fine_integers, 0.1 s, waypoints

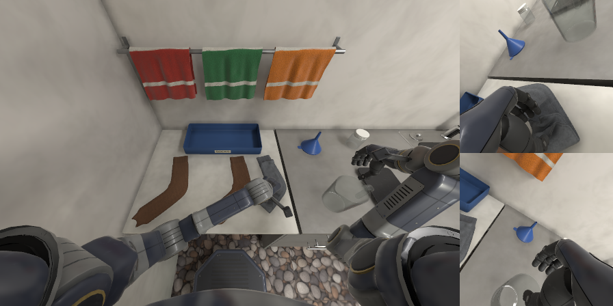R 379 -430 551, 0 0 -100, 98 -21 0, 41, tips 15 19 124, 21 75 126, 4 75 126, -13 75 122, -28 78 109. L 375 -175 333, -1 1 -100, -72 69 1, 37, tips 15 -22 124, 21 -73 125, 4 -76 125, -12 -74 122, -28 -76 109. Base. Head 0 52. Camera 109 -2 985, 62 0 -79, 0 -100 0
37863,-43043,55073,24397,19743,10,4148,1459,1894,12428,2071,7549,12568,353,7534,12569,-1260,7532,12188,-2780,7774,10918,37475,-17478,33336,12301,-28863,-195,3730,1540,-2228,12375,2095,-7343,12528,406,-7574,12482,-1232,-7375,12194,-2772,-7589,10948,0,0,0,5,9058

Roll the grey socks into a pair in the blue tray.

37880,-43009,55132,24392,19737,14,4099,1533,1956,12417,2075,7565,12571,350,7529,12572,-1258,7548,12191,-2771,7780,10915,35959,-16073,33509,12451,-29209,1161,4176,1539,-1814,12387,2095,-7564,12527,403,-7574,12485,-1232,-7637,12195,-2767,-7793,10947,30,53,0,64,9045
